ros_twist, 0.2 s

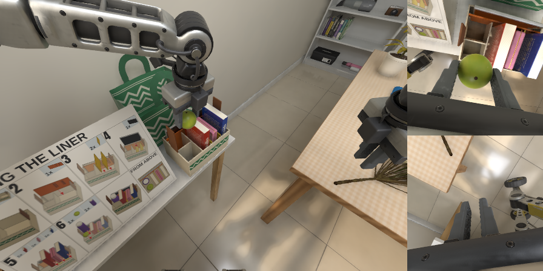R 308 -341 270, -1 -17 -98, -100 5 0, 15. L 444 44 258, 13 12 -99, 69 -72 0, 48. Base. Head 0 50. Camera 117 0 574, 64 0 -77, 0 -100 0

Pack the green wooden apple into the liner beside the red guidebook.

right_twist: {linear: {x: 0.000, y: 0.000, z: 0.000}, angular: {x: 0.00, y: 0.00, z: 0.00}}
right_gripper: {position: 0.015}
left_twist: {linear: {x: 0.001, y: -0.002, z: -0.043}, angular: {x: 0.01, y: 0.01, z: -0.02}}
left_gripper: {position: 0.038}
cmd_vel: {linear: {x: 0.000, y: 0.000}, angular: {z: 0.00}}
head: {pan: 0.00, tilt: 0.00}
